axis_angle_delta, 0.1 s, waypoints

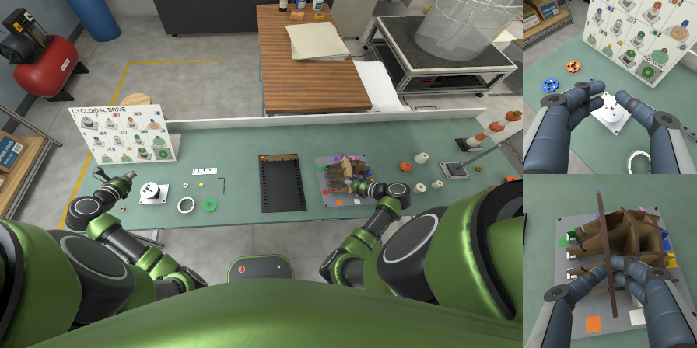R 472 -449 110, 67 -10 -74, -7 -99 7, 0, tips 0 -10 144, 12 7 146, -12 7 146. L 458 505 256, 63 44 -64, 57 -82 0, 13, tips 0 15 145, 12 -14 146, -12 -14 146. Base. Camera 96 -4 921, 46 -3 -88, -6 -100 0

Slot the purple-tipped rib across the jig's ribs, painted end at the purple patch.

right position: 0.0 -0.2 -0.5; rotation: 0.04 -0.99 0.13 0.3; thumb: 0.0 1.9 -1.0; index: 0.0 -1.9 -1.0; middle: 0.0 -1.8 -0.9
left position: 0.0 0.0 0.0; rotation: -0.98 0.13 0.17 0.4; gripper: 1.3; thumb: 0.0 0.0 0.0; index: 0.0 0.0 0.0; middle: 0.0 0.0 0.0
base: 0.0 0.0 0.0
